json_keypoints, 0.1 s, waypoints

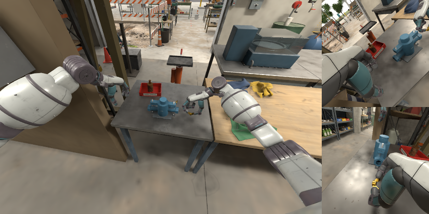R 674 -323 33, -31 25 -92, 46 88 9, 19, tips 25 30 134, 26 84 136, 9 55 79. L 738 103 194, 0 -1 -100, -80 60 0, 61, tips 21 -17 153, 33 -99 155, 9 -99 155. Base. Head -12 45. Camera 205 -17 623, 69 -15 -71, -21 -98 0
{"right": {"points": [711.0, -353.1, 143.4, 665.5, -340.6, 31.4, 683.3, -306.3, 34.7], "thumb": [24.5, 29.8, 134.1], "index": [25.7, 83.6, 136.0], "middle": [8.9, 54.6, 79.4]}, "left": {"points": [737.4, 104.1, 313.8, 704.9, 127.8, 193.6, 770.1, 79.0, 193.9], "thumb": [21.2, -17.1, 153.4], "index": [33.3, -98.7, 154.6], "middle": [8.7, -99.0, 154.8]}, "base": [0.0, 0.0, 0.000], "head": [-0.210, 0.791]}

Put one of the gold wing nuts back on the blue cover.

{"right": {"points": [687.4, -344.2, 155.5, 668.9, -334.8, 36.6, 678.7, -312.6, 39.4], "thumb": [24.4, 33.3, 132.6], "index": [26.6, 77.4, 133.8], "middle": [8.9, 54.8, 79.0]}, "left": {"points": [737.3, 103.7, 313.7, 705.3, 127.2, 193.5, 769.7, 79.0, 193.8], "thumb": [21.2, -17.0, 153.4], "index": [34.3, -98.3, 154.6], "middle": [8.7, -98.9, 154.7]}, "base": [-0.1, 0.6, 0.000], "head": [-0.226, 0.790]}
